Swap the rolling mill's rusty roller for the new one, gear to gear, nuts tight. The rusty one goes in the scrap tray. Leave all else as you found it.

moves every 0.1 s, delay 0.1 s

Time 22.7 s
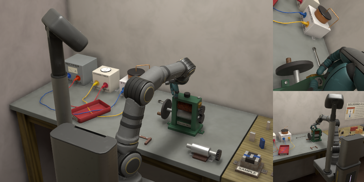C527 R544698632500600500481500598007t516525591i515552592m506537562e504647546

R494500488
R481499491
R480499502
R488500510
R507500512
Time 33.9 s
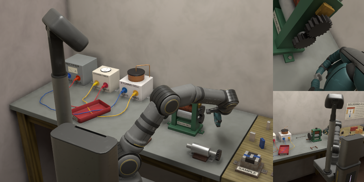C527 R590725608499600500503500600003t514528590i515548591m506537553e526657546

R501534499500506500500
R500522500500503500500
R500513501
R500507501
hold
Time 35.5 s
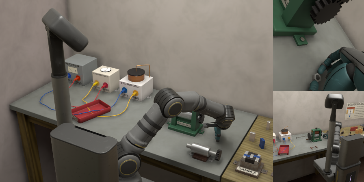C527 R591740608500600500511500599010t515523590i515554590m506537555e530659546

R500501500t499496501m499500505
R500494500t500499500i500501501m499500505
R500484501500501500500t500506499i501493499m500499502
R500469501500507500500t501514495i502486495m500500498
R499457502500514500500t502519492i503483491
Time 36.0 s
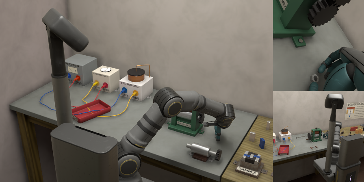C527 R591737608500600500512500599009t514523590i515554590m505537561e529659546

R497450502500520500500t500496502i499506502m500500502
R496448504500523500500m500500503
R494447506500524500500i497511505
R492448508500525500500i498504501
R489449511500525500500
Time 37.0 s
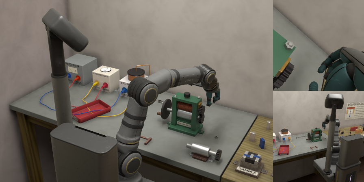C527 R583698615500600500568500573012t514522591i514556591m505537562e506647546

R470484529500524500500
R470499528500522500500
R478513521500517500500
R487519513500511500500
R495518505
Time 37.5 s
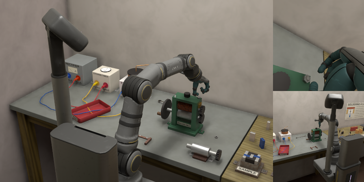C527 R571694625500600500586500550012t514522591i514556591m505537562e501647548

R499514502
hold
R501504500
hold
Rt500503500i500498501
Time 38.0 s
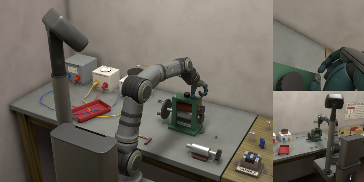C527 R571698626500600500588500548012t514522591i514556591m505537562e501647549

R500500500t500505500i500495501
R500500500
Ri501494500
Ri500499499
Rt500501500
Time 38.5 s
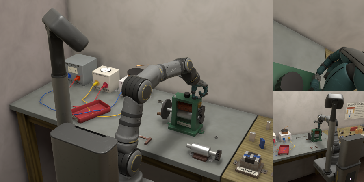C527 R571698626500600500588500548005t514527591i515552593m505537562e501647549

Rt500502500
Rt500502500
Rt500503500
Rt501502499i501497499
Rt501509495i502489495m500500498
Rt502516489i503484490m500500497
Rt503518488i504483489
Rt503519488i504482489m500500497
hold
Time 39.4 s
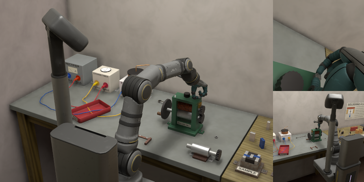C527 R571699626500600500588500548002t515530590i516551591m505537560e501647549

Ri504482488m500500497
hold
hold
R501500500500497500500t503521485i505480485m500500498
R501500500500493500500m500500498
R501500500500485500500t503523484i505478484m500500498
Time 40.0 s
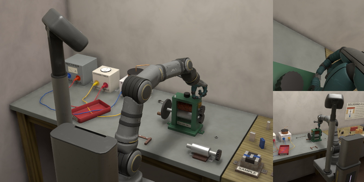C527 R571699626500600500588500548002t515530591i515551592m505537556e501647549

R501500501500476500500m500501498
R501501501500463500500
R501501501500455500500
R501501501501463500500
hold
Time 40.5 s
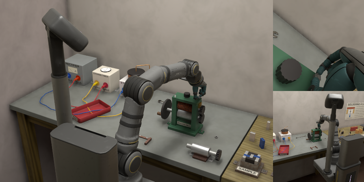C527 R571698626499600499565501576002t515530591i515551592m505538553e503647547

hold
hold
hold
hold
R500501502499478500500t502519487i504481487
R500500502499456500500t501516489i503484489
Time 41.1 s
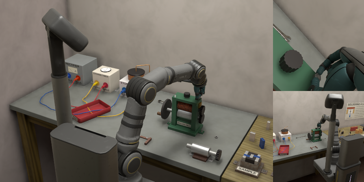C527 R571698626500600500549500587002t515530591i515551592m505538553e505647547

R500500503500438500500t501514491i503485491
R500499503501437500500t501511494i502489494
R500499502501457500500t501504498i500496498
R501498501501481500500t501500500i499501500
R504498502t500499500i499503500
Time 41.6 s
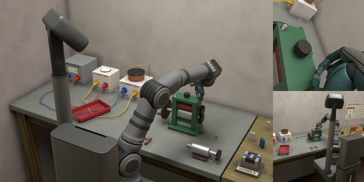C527 R571698626500600500484500599003t515529591i516550592m505538553e518654551

R508499502
R510500499
R507501495
R495500492
R482500493t500500499m500499504
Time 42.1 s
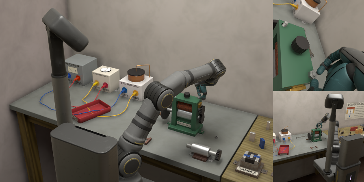C527 R574698626500600500481500598005t515527591i515552592m505538553e521655552

R479499501i500499500m500500505
R485500509m500499504
R504500513m500500502
R519500511m500499503
R522500500m500500503
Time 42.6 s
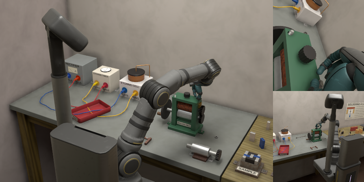C527 R568698627500600500481500598005t515527590i515552592m505537558e518653551

R517501491500501500500t495501500m500500502
R503501487m500500501
R487502490t492502499m500500501
R479500500t498501500
R485500508
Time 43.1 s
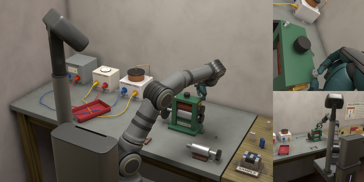C527 R572698626500600500482500598006t514527591i515554592m505536561e519654551

R503500512t501500500
R519500510m500500501
R522500500
R517500492
R500501489
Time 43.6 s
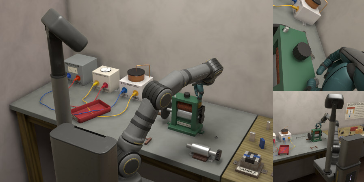C527 R570698628499600500481500598007t520524592i515552592m505536562e520655553

R483500490t498502499
R478499499
R485500508
R504500512i500498499
R519500511
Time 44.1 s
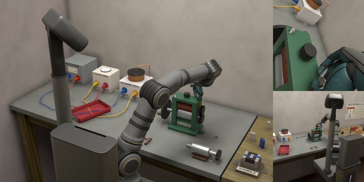C527 R568698626500600500482500598005t514527590i515552592m505536562e517652550

R522500500
R517501492
R502502488t495503499
R484501491t496502499
R479499500t499501500
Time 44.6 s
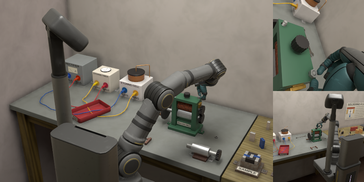C527 R574698627500600500482500598005t516526591i515552592m505536562e521655552

R485499508t499500500
R504500512
R519500510
R522500500
R517501491
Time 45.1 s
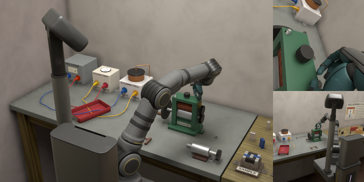C527 R569698628500600500481500598005t516526591i515552592m505536562e519654552

R501502489t495504499
R483501491t498502499
R479499500
R485499508
R504499512
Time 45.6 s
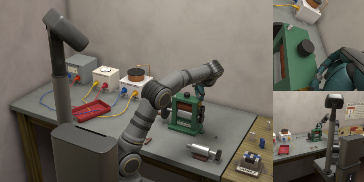C527 R570698625500600500482500598005t515527590i515553592m505536562e518653550

R518500511
R520500507
R517501504
Rt495503499
Rt494505498
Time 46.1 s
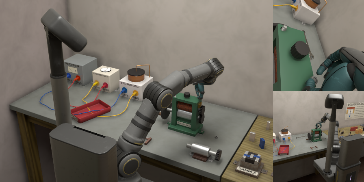C527 R572697628500600500482500598009t519523592i515552592m505536562e521656553

Rt496505499
hold
R501500496
R502500490t501500500
R497500486t502499500
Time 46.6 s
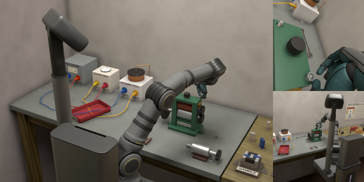C527 R574698629500600500481500598003t512529590i515552592m505536562e522656553

R485499487t502498500
R479500495
R481500505
R495500511
R513500513
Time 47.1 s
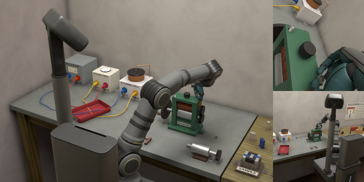C527 R570698625500600500482500598005t514527590i515553592m505536562e517652550

R522500506
R520500495
R508501490t495503499
R489501489t497503499
R479499495t500501500
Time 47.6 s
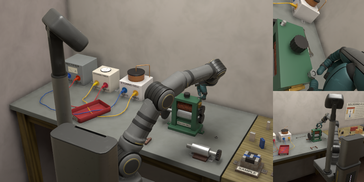C527 R574698627500600500482500598006t515526591i515552592m505536562e521656552

R481499505
R494500511
R513500512
R522500505
R520500495
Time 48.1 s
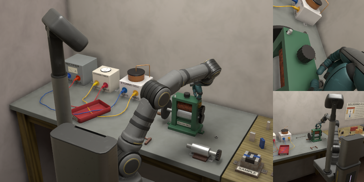C527 R569698628500600500481500598006t516526591i515552592m505536562e519654551

R508501490t496504498
R489501489
R479499495
R481499505
R494499511
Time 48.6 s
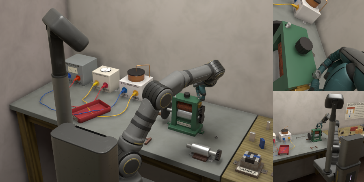C527 R571698625500600500482500598006t514527590i515554592m505536562e519653550

R513500512t500500501
R522500505
R520501495
R508501490t497504498
R489501489t498503498
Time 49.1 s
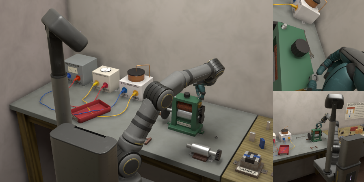C527 R573698628500600500482500598007t516525592i515552592m505536562e521656552

R479499495t500501499
R481499505
R494500511
R513500512
R522500505
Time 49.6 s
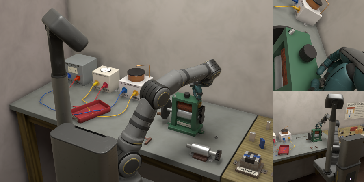C527 R568698627500600500482500598004t515527590i515552592m505536562e517653550

R520500495
R508501490t496504499
R489501489
R479499495t499501500
R481499505
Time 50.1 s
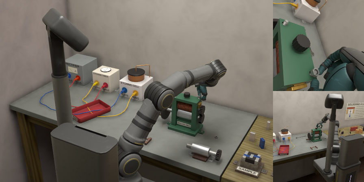C527 R573698626500600500482500598005t514527590i515552592m505536562e520654551

R494500511
R513500512
R522500505
R520500496
R508501490
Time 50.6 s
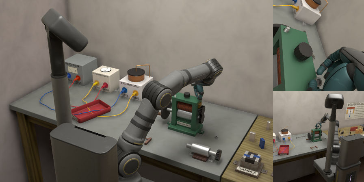C527 R571698628500600500481500598008t517523592i515552592m505536562e520655552

R488500489
R479499494
R481499505
R494500511
R513500513
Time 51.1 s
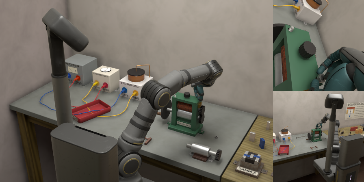C527 R569698626500600500482500598005t514527591i515552592m505536562e517653550

R521500509
R518500506
R511501504
Rt498505498
Rt500502499
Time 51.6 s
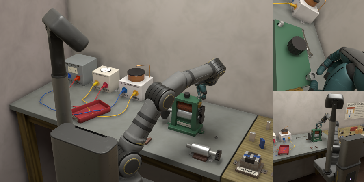C527 R574698629499600500481500598006t514526591i515552592m505536562e522656553

hold
Rt501499500
hold
R500499498500504500500t500496500i499504500
R499499494500512500500t500496500
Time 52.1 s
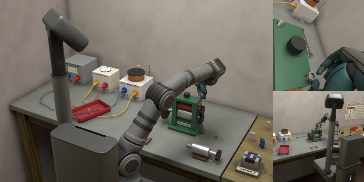C527 R574698629500600500481500598005t514527590i515552592m505536562e522657553

R496499492500520500500i500503500
R492499493500524500500i500501500
R492499496500533500500
R495499497499546500500
R497499499500550500500t500505500i500495500
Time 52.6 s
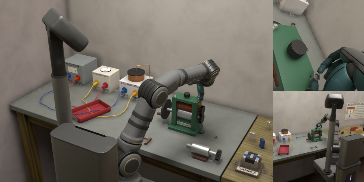C527 R572698627499600500507500600010t514523590i515556592m505536562e514651549

R499499499500542499500
R500499500501526499500i500495500
R501500500500509499500i501495500
R501500500500497500500t500497500i501495500
R501500500500490500500t500499499i500498499
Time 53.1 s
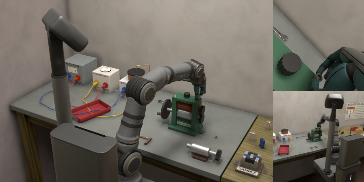C527 R571698626500600500554500584004t514527591i515550592m505536562e504647547

R501500500500485500500t501503498i501497497m500500498
R501500500500482500500t501507497i501495496m500500497
R500499500500481500500
R500497501500483500500t501506498i501494498m500500497
R500497500500488501500
